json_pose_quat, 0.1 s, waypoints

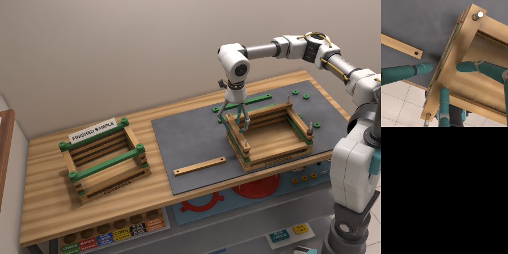R 517 -49 164, 3 1 -100, -63 -78 -3, 42, tips 0 -27 199, 24 14 199, -23 13 199. Base. Camera -151 801 1144, 55 -50 -66, -74 -67 -11
{"arm": {"position": [0.517, -0.049, 0.164], "rotation": [0.009, -0.942, 0.335, -0.015], "gripper": 0.042, "thumb": [0.000, -0.027, 0.199], "index": [0.024, 0.014, 0.199], "middle": [-0.023, 0.013, 0.199]}, "base": [0.000, 0.000, 0.000]}

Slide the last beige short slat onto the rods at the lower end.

{"arm": {"position": [0.538, 0.002, 0.165], "rotation": [0.007, -0.840, 0.543, -0.009], "gripper": 0.041, "thumb": [0.000, -0.028, 0.200], "index": [0.023, 0.014, 0.200], "middle": [-0.023, 0.014, 0.199]}, "base": [0.000, 0.001, 0.000]}
